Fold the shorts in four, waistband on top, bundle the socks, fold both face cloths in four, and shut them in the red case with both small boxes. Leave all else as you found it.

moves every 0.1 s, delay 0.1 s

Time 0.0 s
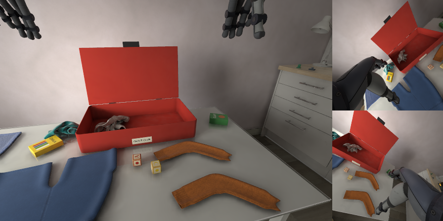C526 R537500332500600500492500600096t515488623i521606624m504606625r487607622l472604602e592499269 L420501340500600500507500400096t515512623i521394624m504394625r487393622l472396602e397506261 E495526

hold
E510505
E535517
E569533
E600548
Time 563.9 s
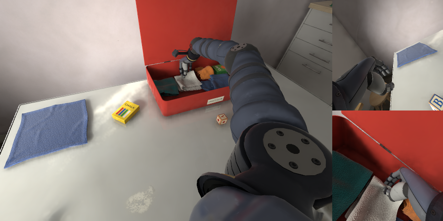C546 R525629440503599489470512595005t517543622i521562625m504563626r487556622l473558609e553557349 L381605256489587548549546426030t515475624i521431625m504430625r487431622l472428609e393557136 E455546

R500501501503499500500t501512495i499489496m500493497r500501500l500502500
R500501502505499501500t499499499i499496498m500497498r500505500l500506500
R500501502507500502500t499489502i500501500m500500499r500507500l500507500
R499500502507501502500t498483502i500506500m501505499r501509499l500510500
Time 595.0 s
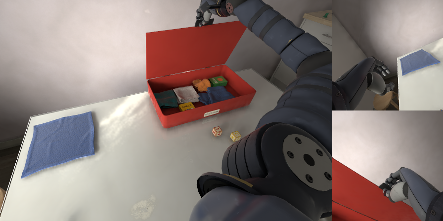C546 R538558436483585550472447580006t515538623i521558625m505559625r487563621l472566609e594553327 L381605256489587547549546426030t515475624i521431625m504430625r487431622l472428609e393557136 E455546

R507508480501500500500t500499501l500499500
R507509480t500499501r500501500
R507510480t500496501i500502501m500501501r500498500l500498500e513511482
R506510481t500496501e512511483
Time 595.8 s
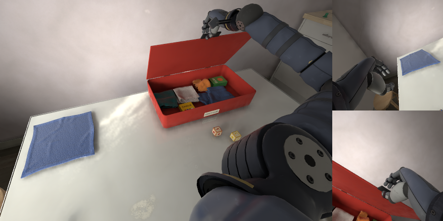C546 R543564422483584551473446580015t515531625i521561626m504561626r487561621l472563609e604558316 L381605256489587548549546426030t515475624i521431625m504430625r487431622l472428609e393557136 E455546

R500500500
R500501498
R500502497t501502500
R501503494t501503500
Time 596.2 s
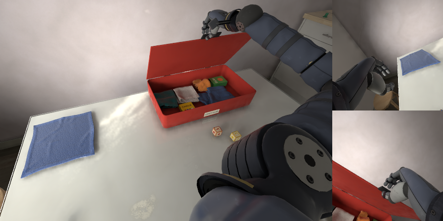C546 R543565421483584551473446580015t515531625i521561626m504561626r487561621l472563609e604558315 L381605256489587548549546426030t515475624i521431625m504430625r487431622l472428609e393557136 E455546

R503505491501500501500t501503499
R504507488
R505508486
R505510485
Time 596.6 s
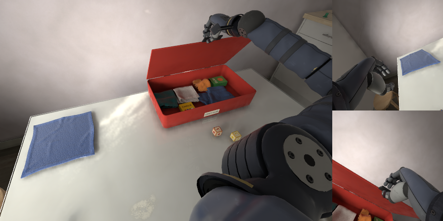C546 R544567418482584552473445579013t515532624i521561626m504561626r487561621l472563609e606559312 L381605256489587547549546426030t515475624i521431625m504430625r487431622l472428609e393557136 E455546

R505512485501500500500
R505513485t500502500
R505513485
R505514485501500501500
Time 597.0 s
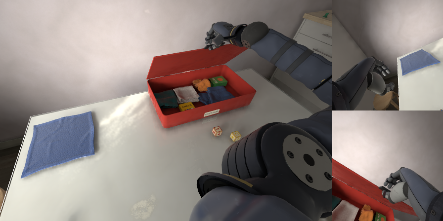C546 R546572411483583553473444579013t515533624i521561626m504561626r487561621l472563609e610562305 L381605256489587547549546426030t515475624i521431625m504430625r487431622l472428609e393557136 E455546

R505515485
R505515485e505509484
R505516485e505511483
R505517486501500500500
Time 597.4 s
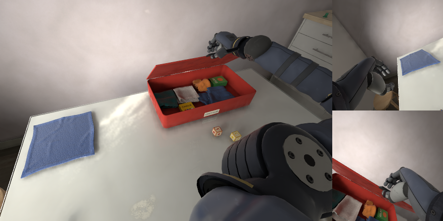C546 R548578405482582554474443578013t515533625i521561626m504561626r487561621l472563609e612565298 L381605256489587547549546426030t515475624i521431625m504430625r487431622l472428609e393557136 E455546

R505517486t500501499
R505517487501500500500
R504518488i500501500m500501500r500501500l500501500
R504518488501500501500
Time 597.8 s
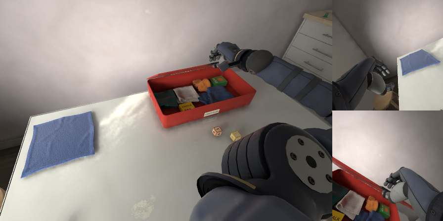C546 R550586399482581555474442577013t515532624i521561626m504561626r487561621l472563609e614569290 L381605256489587547549546426030t515475624i521431625m504430625r487431622l472428609e393557136 E455546

R504519489t500501500
R504519489501500500500l500501500
R503519490501499500500t499500500i500501500m500501500r500501500
R503520491
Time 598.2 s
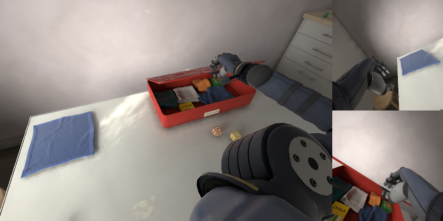C546 R552594394481580556474441576015t515532624i521562626m504562626r487562621l472564609e614574284 L381605256489587547549546426030t515475624i521431625m504430625r487431622l472428609e393557136 E455546

R503520492501500500500l500501500
R503520493t500501500
R502520493501500501500t500500499i500501500m500501500r500501500l500501500
R502520494
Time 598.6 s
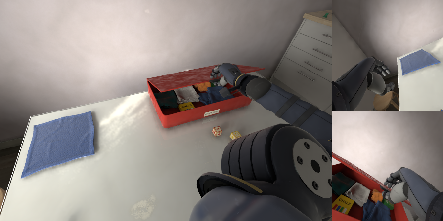C546 R553603390481580557474440575017t514530625i521562626m504563626r487563621l472565609e614580279 L381605256489587547549546426030t515475624i521431625m504430625r487431622l472428609e393557136 E455546

R502519494r500501500l500501500
R502518495501500500500t501501500i500501500m500501500
R502518495t501500501i500501500r500501500l500501500
R501517496
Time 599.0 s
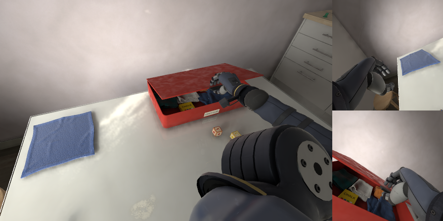C546 R554611388480579559475438574020t515529624i521564626m504564626r487564621l472566609e612586274 L381605256489587547549546426030t515475624i521431625m504430625r487431622l472428609e393557136 E455546

R501516497t501501500i500501500m500501500r500502500l500501500
R501515498501500500500l500501500
R501515498t501503499r500501500
R501514498t501502499i500501500m500501500l500501500
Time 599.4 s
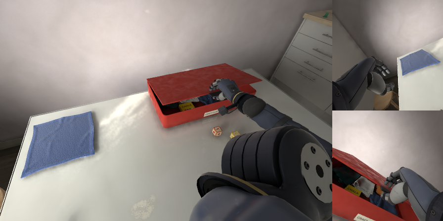C546 R554618387480578559475437574023t515527625i521565626m504565626r487566621l472567609e609591271 L381605256489587547549546426030t515475624i521431625m504430625r487431622l472428609e393557136 E455546

R500514498t500502499l500501500
R500512499501500501500i500501500m500501500r500501500l500501500
R500511499i500501500m500501500l500501500
R500509499
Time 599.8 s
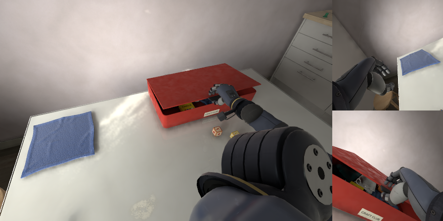C546 R555623386480577560475437573024t515527624i521566626m504566626r487566621l472568609e607595269 L381605256489587547549546426030t515475624i521431625m504430625r487431622l472428609e393557136 E455546

R500509500t500501500i500501500m500501500r500501500l500501500
R500508500
R500507500
R500504500
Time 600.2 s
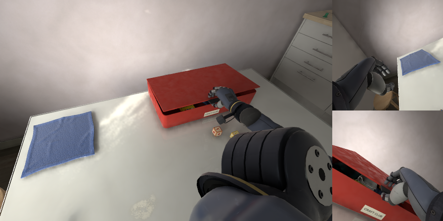C546 R555627386480577560475436573026t515526624i521567626m504567626r487568621l472569609e606597268 L381605256489587548549546426030t515475624i521431625m504430625r487431622l472428609e393557136 E455546

hold
Rt500503500
hold
Rt500504499
R500501500
R500503501
R500504501
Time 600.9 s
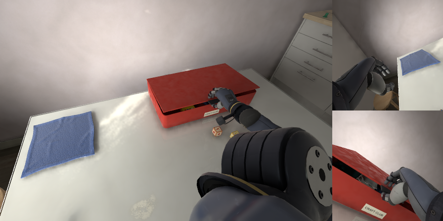C546 R555628386480577560475437573025t515527624i521567626m504567626r487568621l472569609e605598268 L381605256489587548549546426030t515475624i521431625m504430625r487431622l472428609e393557136 E455546

R500504500
R500505500
R500505500
R500505500e500499501
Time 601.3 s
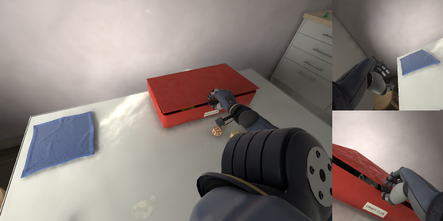C546 R555630386480577560475436573024t515528624i521567626m504567626r487568621l472569609e605599268 L381605256489587548549546426030t515475624i521431625m504430625r487431622l472428609e393557136 E455546

R500504500e501499501
R500504500t500501500e500500501
R500505500e500501501
R500506500e499501501
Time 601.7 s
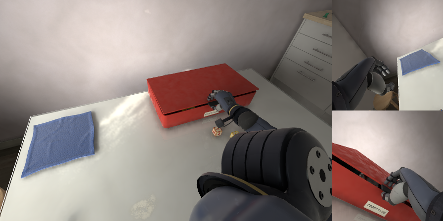C546 R555632386479577560475436573024t515528624i521567626m504567626r487568621l472569609e604599268 L381605256489587547549546426030t515475624i521431625m504430625r487431622l472428609e393557136 E455546

R500507501t500500501e499501501
R500507501e499501501
R500508501t500499500m501498499e500501501
R500509501e500501501
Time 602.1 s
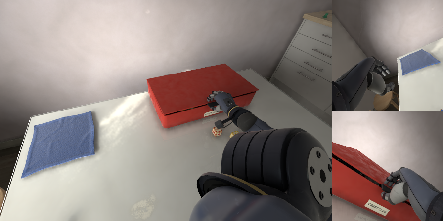C546 R555633386480577561475436573025t515528625i521567626m504568625r487568621l472569609e604600268 L381605256489587548549546426030t515475624i521431625m504430625r487431622l472428609e393557136 E455546

R500509501i499499499e500500502
R500509501t500499500m501497500e500500501
R500509501e499501501
Ri500501500m500499500e499501501
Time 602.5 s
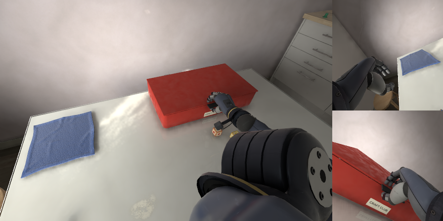C546 R555635386479577561475436573025t515527624i521567625m504569625r487568621l472569609e604600269 L381605256489587548549546426030t515475624i521431625m504430625r487431622l472428609e393557136 E455546

R500507500t500504499i500499500r500496500l500496500
Rt501507499i500497500
hold
Ri500496499r501499500
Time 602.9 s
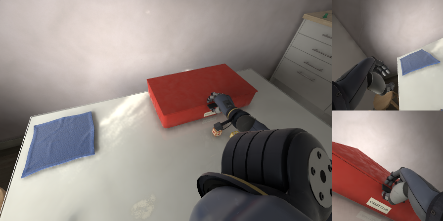C546 R555636386479576561475435572023t515531624i520568626m504570625r487565622l472566609e603601268 L381605256489587548549546426030t515475624i521431625m504430625r487431622l472428609e393557136 E455546

R500505502t500502499i500497499m500498500r501500500l500501500
R500503502t500498500i500499500r500502500l500503500
R500502502t500489500i500506500m500504500r500506500l500511500
R500501501t500494501i501502500m500500501r500504500l500505500
R500499501t500488501i501510500m500508501r500511500l500511500
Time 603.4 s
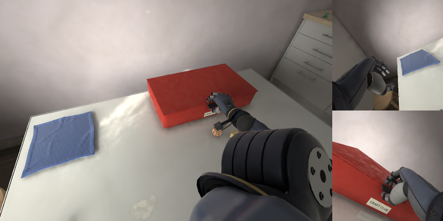C546 R555636386480577561475436573031t515525624i521571625m504571625r488569622l472572610e604600268 L381605256489587548549546426030t515475624i521431625m504430625r487431622l472428609e393557136 E455546

Rt500497500i500503500m500503500r500503500l500502500
R498497499t500492500i500507500m500508500r500508500l500507500
R494498498t500495500m500504500
R490499497m500503500
